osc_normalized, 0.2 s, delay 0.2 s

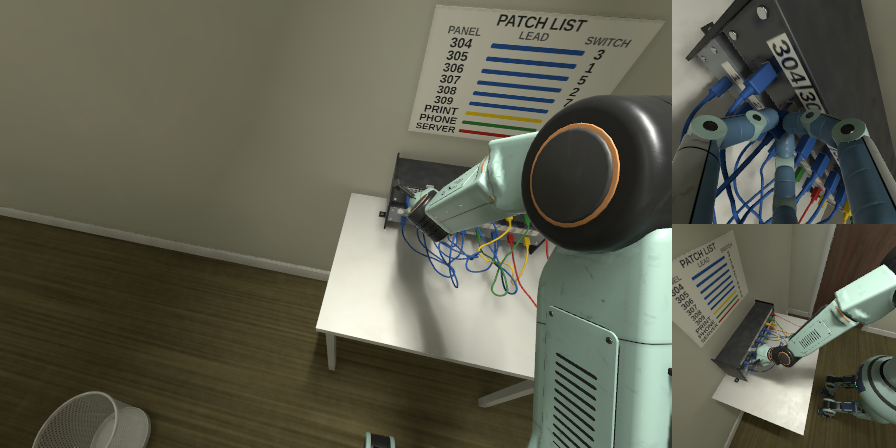R 615 103 174, 75 -7 -66, 29 -86 41, 8, tips 0 -14 145, 6 4 142, -12 8 146. Base. Camera 47 226 758, 61 13 -78, 21 -98 0

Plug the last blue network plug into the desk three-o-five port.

[0.000, 0.000, 0.000, 0.000, 0.000, 0.000, 1.00, 0.000, 0.010, -0.002, -0.019, -0.013, -0.006, 0.016, -0.008, -0.008, 0.000, 0.000, 0.000]
